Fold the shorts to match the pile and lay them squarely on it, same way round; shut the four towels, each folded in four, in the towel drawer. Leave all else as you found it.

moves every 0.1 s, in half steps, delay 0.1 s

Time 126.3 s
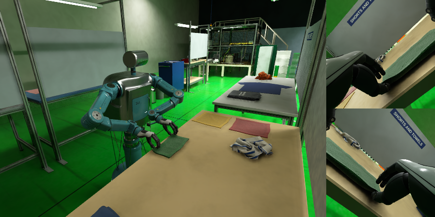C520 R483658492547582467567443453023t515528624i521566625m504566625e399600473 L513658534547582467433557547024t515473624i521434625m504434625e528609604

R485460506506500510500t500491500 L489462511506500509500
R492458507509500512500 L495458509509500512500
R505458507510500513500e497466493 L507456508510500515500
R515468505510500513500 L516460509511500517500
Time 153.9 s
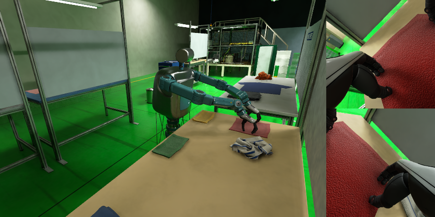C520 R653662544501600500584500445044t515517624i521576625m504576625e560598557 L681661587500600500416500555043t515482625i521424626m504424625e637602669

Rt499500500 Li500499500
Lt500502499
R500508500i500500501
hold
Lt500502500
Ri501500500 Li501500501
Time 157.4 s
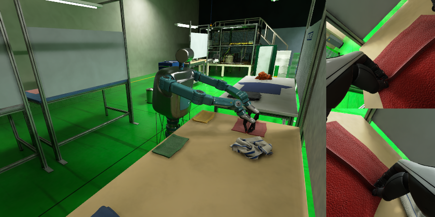C520 R652662544501600501584500445000t515535625i521550626m508551624e560598557 L681662586500600499416500555000t514465625i521450625m502451625e636602669

R501508497
Lm501513493
R499506498
hold
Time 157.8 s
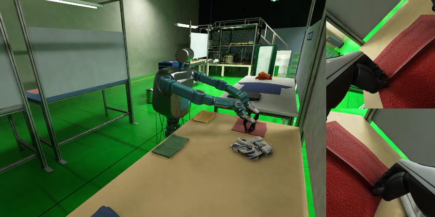C520 R652662544500600501584500445000t515535625i521550626m508551624e560598557 L681662586500600499416500554000t515466625i522451625m505451625e636602669

hold
hold
R499492498498500501500 L501494502502502499500
R502476499497502499500 L499478503501502497500
R502458499496502495500 L501460502498502494500
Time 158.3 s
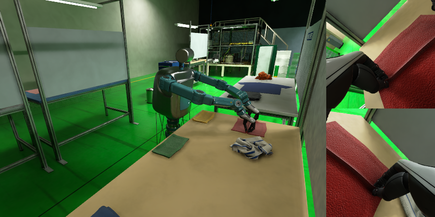C520 R652660544500600500584500445000t515535625i521550626m508551624e560598556 L681661587500600500417500555000t515466625i522451625m506451625e637602669

R501448502495500493500 L502448504497500493500
R501440502495500493500 L502442504495500493500
R503440503495500493500 L502440504495500493500
R504442505495500493500 L503442507495500493500
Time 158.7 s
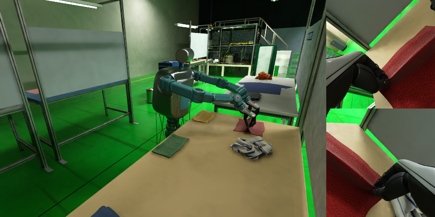C520 R653649544505600496583494445000t515535625i521550626m508551624e558593552 L681650587505600497417506555000t515466625i522451625m506451625e639599673

R503448507494500492500e494472487 L503446507494500492500
R507452510494500492500 L507454510494500492500
R508458514494500492500 L510458513494500492500e511480526
R514462522493500490500 L516462521493500490500
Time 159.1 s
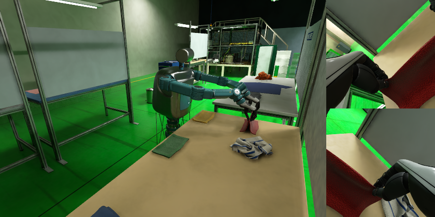C520 R654638546511599492582487445000t515535625i521550626m508551624e557588550 L682639589511599493417513555000t515465625i522451625m506451625e642595677

R519464529493500488500 L521464528493502490500
R527466536493500488500 L529466536493502490500
R532468543492502491500t505540479 L535468541493502488500
R535472550491502489500 L540472546492502486500
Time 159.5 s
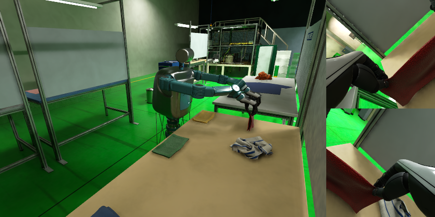C520 R659631552519597487581477446000t515535625i521550626m508551624e558585551 L687631595519597488419522555000t515465625i522450625m506451625e644592685

R538476553490502487500 L542476552491502489500
R538482551493502488500e532494543 L541480550492504491500
R533486547493502490500e530494544 L537486545493504490500e502494549
R528490540494502492500e524498540 L531492537494502492500e500494539
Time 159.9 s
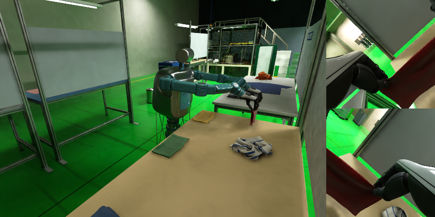C520 R667626563527595481578467446000t515535625i521550626m508551624e565584560 L696626605527595482423532555000t515465625i522450625m506451625e645592697

R521496532495502493500e519502533 L523494527495502493500
R512500517 L513498516
R504500505 L505500507499500498500
hold
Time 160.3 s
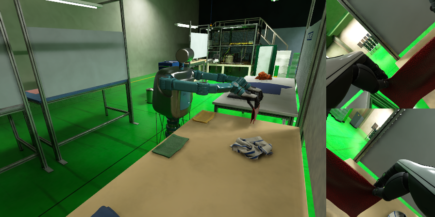C520 R671625568530593478576463446000t515536625i521550626m508551624e569584566 L701625610530593479425537555000t515465625i522450625m506451625e645591704

hold
L500500500
B499499500
B497495500
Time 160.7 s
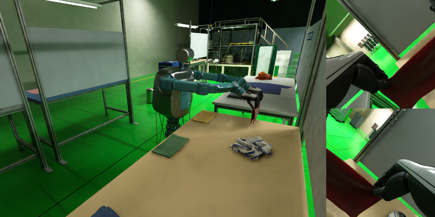C520 R671625568530593478576463446000t515536625i521550626m508551624e569584566 L700625610530593479425537554000t515465625i522450625m506451625e645591704

B493488500
B487480499
B482473499
B478466499
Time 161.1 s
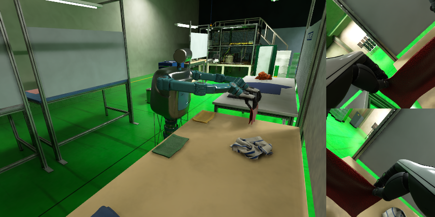C520 R664625565530593478576463446000t515536625i521550626m508551624e564584564 L694625607530593479425537555000t515465625i522450625m506451625e640591701

B474460499
B471455498
B468451498
B466447498
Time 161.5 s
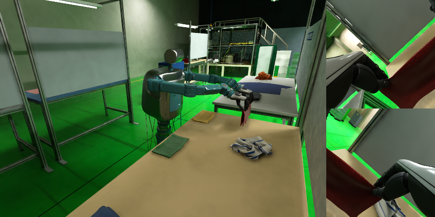C520 R644625557530593478575463446000t515536625i521550626m508551624e544584557 L673625598530593479425537555000t515465625i522450625m506451625e622591693

B464444498
B462442498
B462442498
B463442498
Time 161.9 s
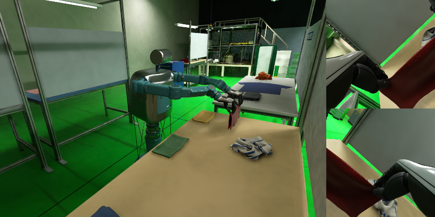C520 R616625545530593478575463445000t515536625i521550626m508551624e517584546 L645625586530593478425537555000t515465625i522450625m506451625e595591682

B464444498
B465446498
B466449499
B469453499
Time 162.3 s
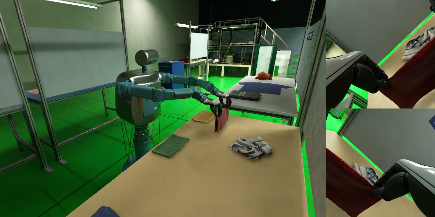C520 R588625534530593478575463445000t515536625i521550626m508551624e489584535 L618625575530593478426537556000t515465625i522450625m506451625e568591671

B473458499
B477464498
B481470499
B485477499
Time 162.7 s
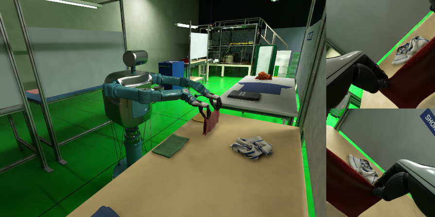C520 R568625525529593478575463445000t515536625i521550626m508551624e468584527 L598625566530593478426537556000t515465625i522450625m506451625e547591662

B489484499
B494492500
hold
hold
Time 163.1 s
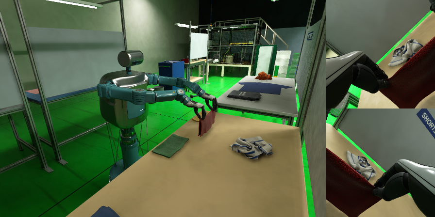C520 R561625523530593478575463445000t515536625i521550626m508551624e459584524 L591624564530593478426537556000t515465625i522450625m506451625e539591659

hold
hold
hold
hold
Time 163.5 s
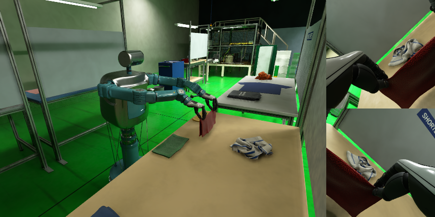C520 R561625523529593478575463445000t515536625i521550626m508551624e459584524 L592625564530593478426537556000t515465625i522450625m506451625e539591659

hold
hold
hold
hold
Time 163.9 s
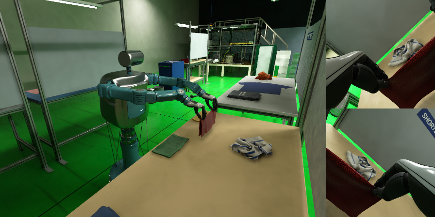C520 R561625523529593478575463445000t515536625i521550626m508551624e459584524 L592625564530593478426537556000t515465625i522450625m506451625e539591659

R497508503499498498500 L495508504499498498500
R493516510497498495500 L492516510497496497500
R490522511497498493500 L489524514496496495500
R489526514495498494500 L486526517495498494500
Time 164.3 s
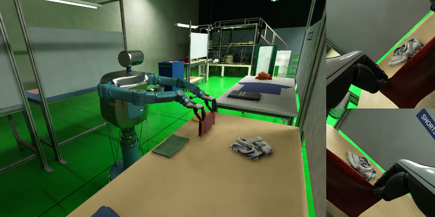C520 R561627524532592477574461446000t515536625i521550626m508551624e458585523 L591627565532592477425539554000t515465625i522450625m506451625e538593660

R485530516495498494500 L482530519494498492500
R482532519495498494500 L479532521494498492500
R478534519495498494500 L474534521495498494500
R472538521496498495500m497489494 L472534521496500495500
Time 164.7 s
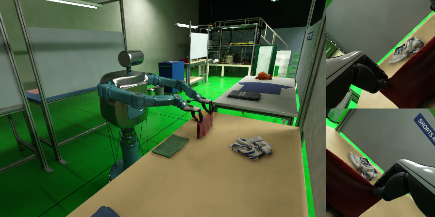C520 R557633528537589474573455448000t515536625i521550626m508551624e457589520 L587633569537589474427545551000t515465625i522450625m506451625e537598666

R470536521497500495500 L471536522496500495500
R468536521496500495500e490518492 L469536523496500495500
R469534523496500495500e490516493 L467536524497500495500
R467532524496500495500e490518493 L465534525497500495500
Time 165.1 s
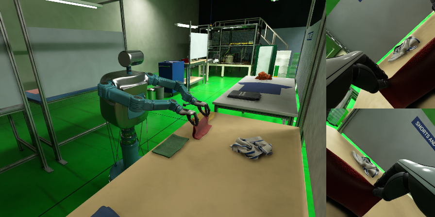C520 R551640532540587472571451450000t515536625i521550626m506551624e454594518 L580640574540587471429549550000t515465625i522450625m506451625e534603672

R464532523498500496500e490522493 L465534525
R464532523498500496500e491522495 L465530525498500496500
R465530525498500496500e493520499 L465528525498498496500
R463528526497500497500 L463528526497500497500
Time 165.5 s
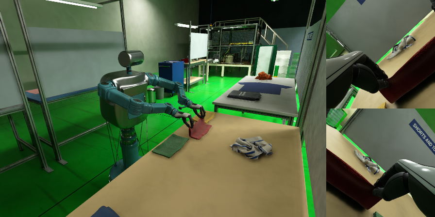C520 R544647537543585470570448451000t515536625i521550626m506551624e452599517 L573647579543585470430552549000t515465625i522450625m506451625e531607678

R463526526 L463526526497500497500
R463524526497500497500 L463526526498500496500e488506521
R463524526 L463524526498500496500
R462522527498500496500 L463522526
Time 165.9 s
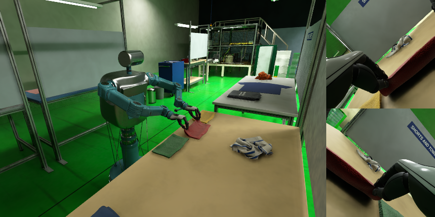C520 R536652543545584469569445452000t515536625i521550626m506551624e451603517 L565652584545584469431555548000t515465625i522450625m506451625e528609683

R463522526 L463522526499500498500
R467518524499500498500e498514505 L467518524
R471514522497500499500 L470514521499500498500
R473510519 L473512519
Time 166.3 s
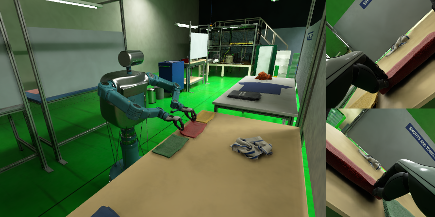C520 R529657548546583468568444453000t515536625i521550626m506551624e449607518 L558656590546583468432556547000t515465625i522450625m506451625e526611687

R478510515 L476510515499500498500
R484508512 L484508512
R490504507 L490504507
R496502502499500498500 L497502503
